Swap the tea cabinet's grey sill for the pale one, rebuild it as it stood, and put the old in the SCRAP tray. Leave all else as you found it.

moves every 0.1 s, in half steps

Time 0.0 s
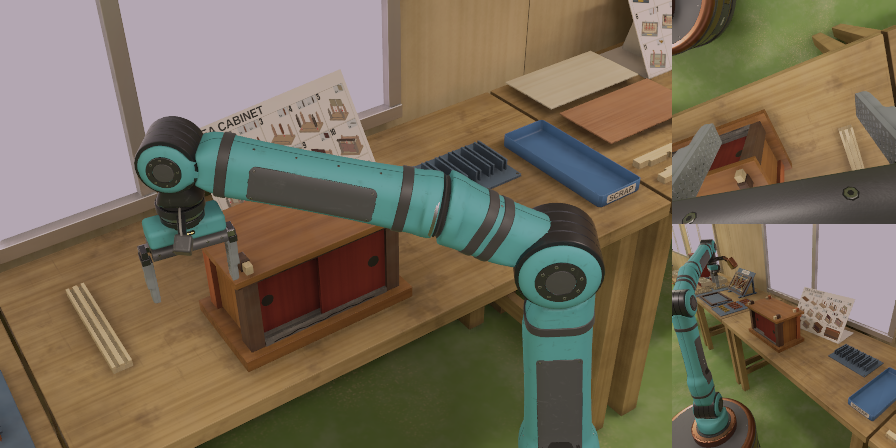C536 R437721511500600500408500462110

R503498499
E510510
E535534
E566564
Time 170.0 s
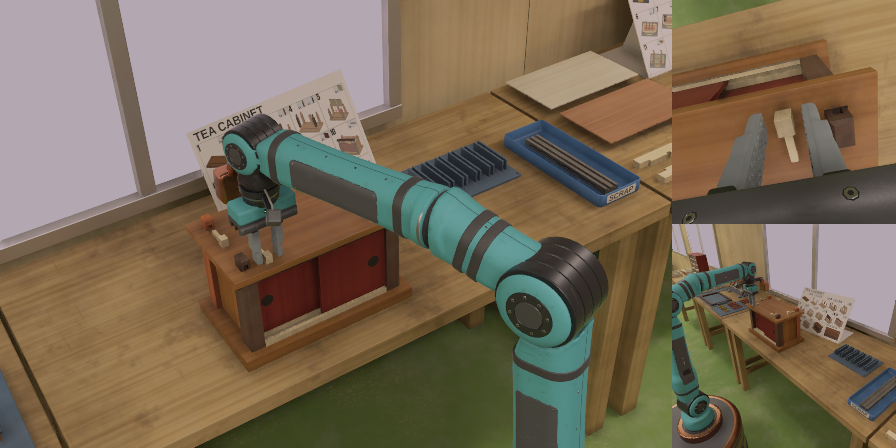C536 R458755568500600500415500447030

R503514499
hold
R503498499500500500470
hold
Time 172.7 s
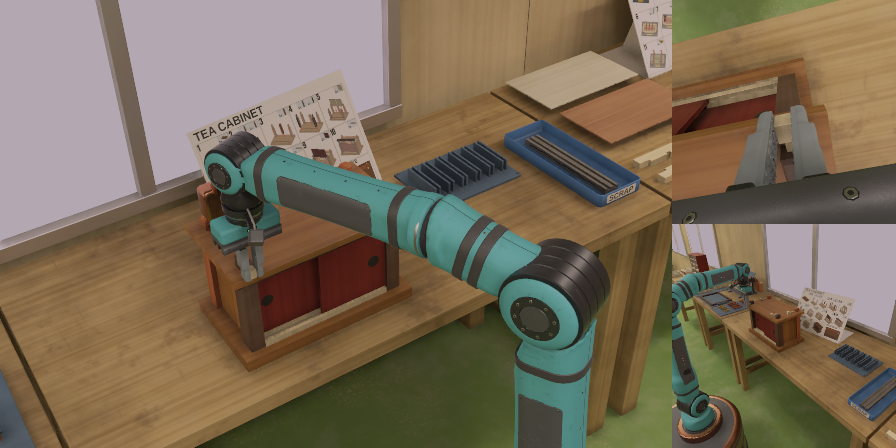C536 R451756559500600500415500448013

R491498518
hold
hold
hold
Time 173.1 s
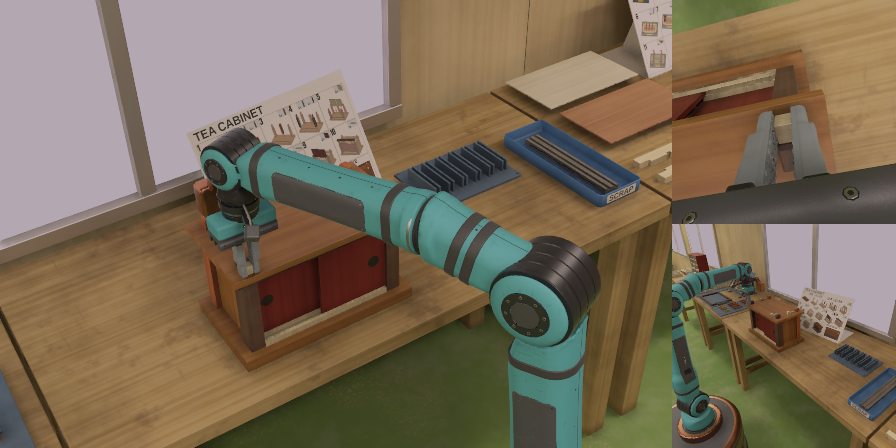C536 R450756561500600500415500448013

R503496499500500500517
hold
hold
R503498499
R503496499
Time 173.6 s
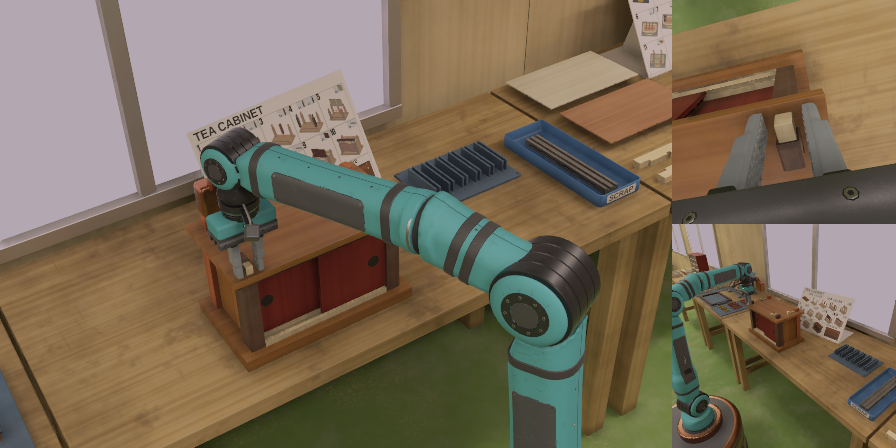C536 R450756561500600500415500448030

R503486499
R502472501
R495458509
R486452522
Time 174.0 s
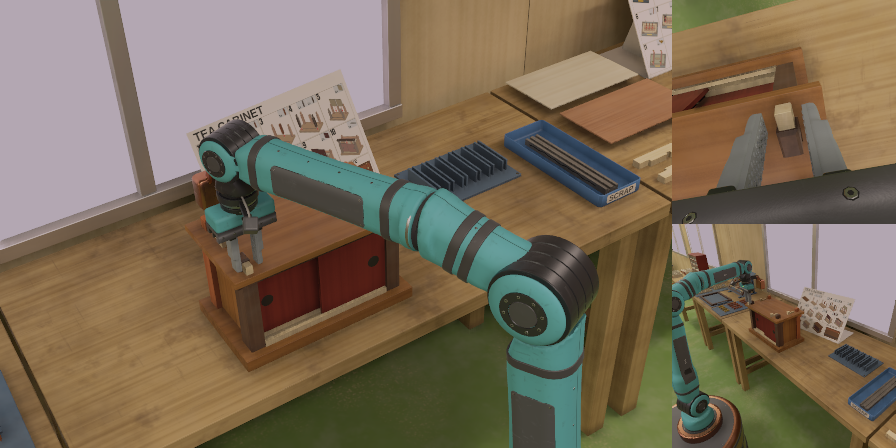C536 R449751562500600500415500448030

R472456546
R458466568500498500500
R450480582
R448494581
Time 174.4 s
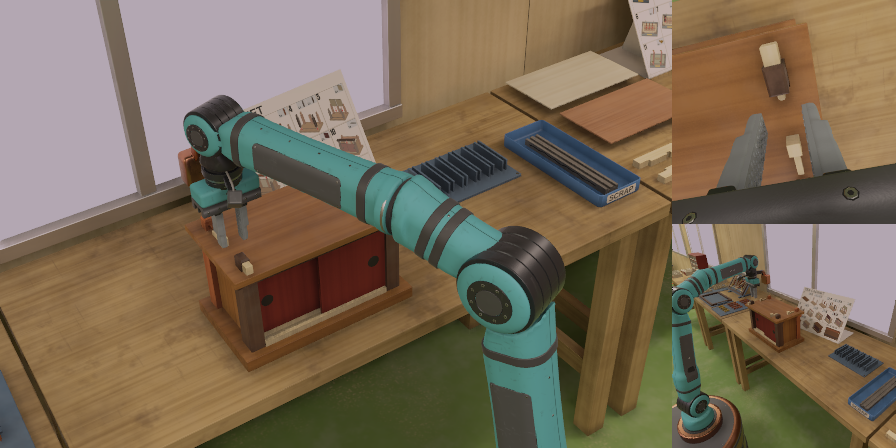C536 R442746574500600499415500447030

R460502565
R475504544
R489502521502500501500
R497498508
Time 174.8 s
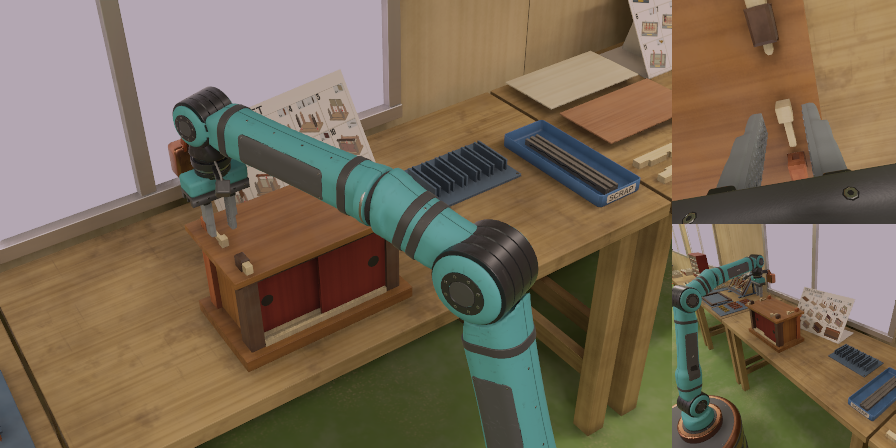C536 R437747581500600499415500447030

hold
hold
hold
R503514499
R503532499
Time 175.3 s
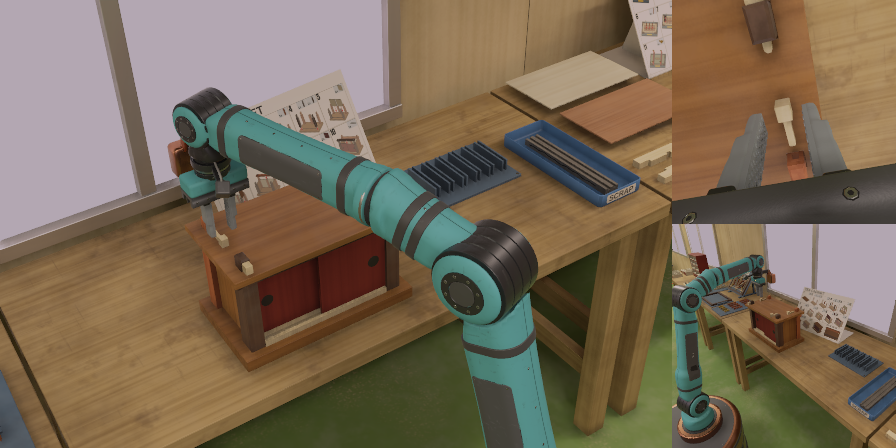C536 R437748581500600500415500447030

R502546501
R503546502
R504530500
R503514499
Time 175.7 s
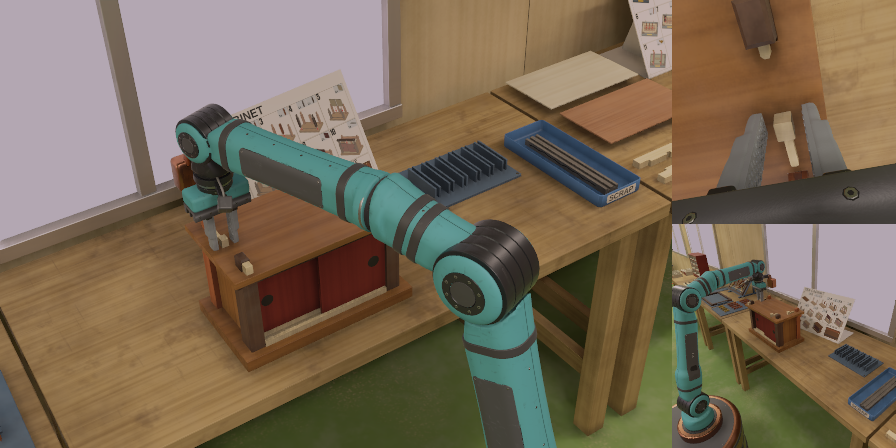C536 R437756582500600500415500447030

hold
R501498498500500500470
hold
hold
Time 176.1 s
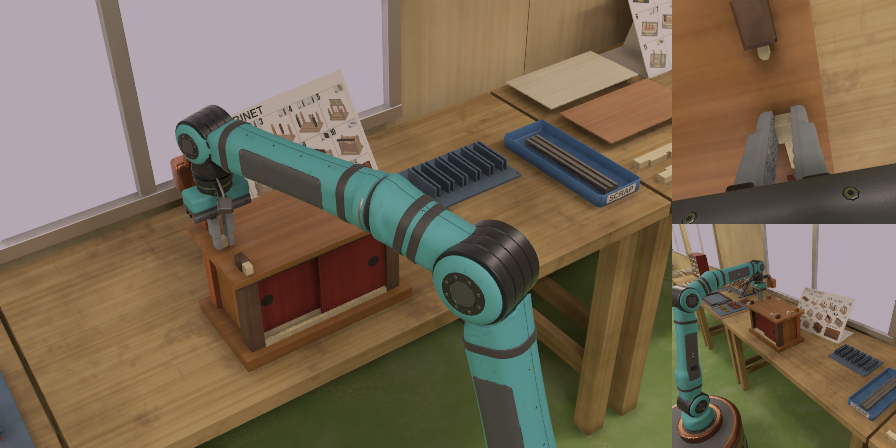C536 R437756582500600500415500447013

hold
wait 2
R499498509
R493498519500502500500
R485498531
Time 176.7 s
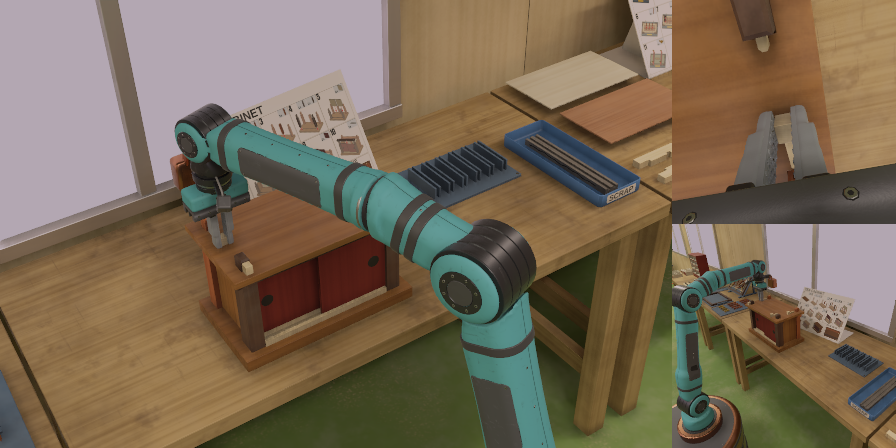C536 R436756584500600500415500448013

R481496535
R479496539
R478496540
R482498533
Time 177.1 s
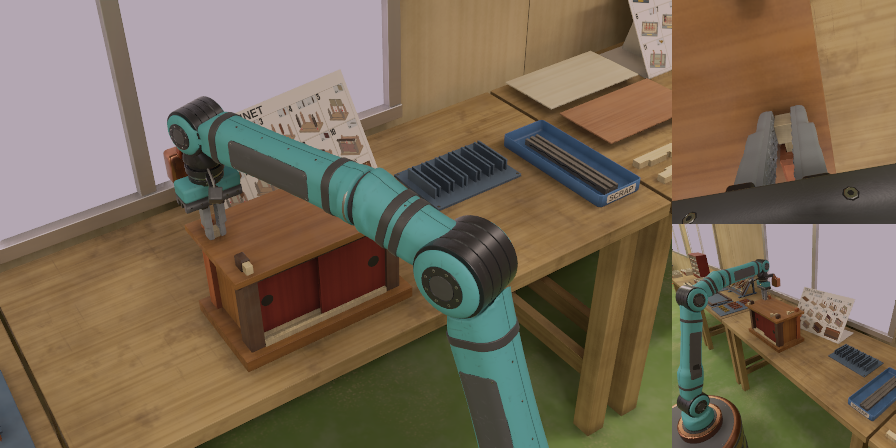C536 R432756590501600500415500448013

R488496523
R495498511
hold
hold
hold
